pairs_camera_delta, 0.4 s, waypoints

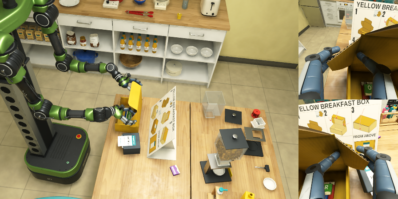R -97 120 1749, 88 36 30, -8 75 -66, 41, tips 0 -29 146, 12 28 147, -12 29 147. L -72 -79 1925, 88 37 30, -10 75 -65, 41, tips 0 30 146, 12 -28 146, -12 -29 147. Base. Camera 2395, 6 -65 -76

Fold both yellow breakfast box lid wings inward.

R: position x=-9 y=-4 z=+0 rotation rx=-0.2 ry=+12.9 rz=+13.1 grip=-1 thumb thumb_x=+0 thumb_y=+0 thumb_z=+0 index index_x=+0 index_y=+0 index_z=+0 middle middle_x=+0 middle_y=-1 middle_z=+0 | L: position x=-9 y=-1 z=-4 rotation rx=-0.1 ry=-11.1 rz=-14.7 grip=-2 thumb thumb_x=+0 thumb_y=-1 thumb_z=+0 index index_x=+0 index_y=+0 index_z=+0 middle middle_x=+0 middle_y=+2 middle_z=+0 | base forward=+0 left=+0 turn_left=+0.0
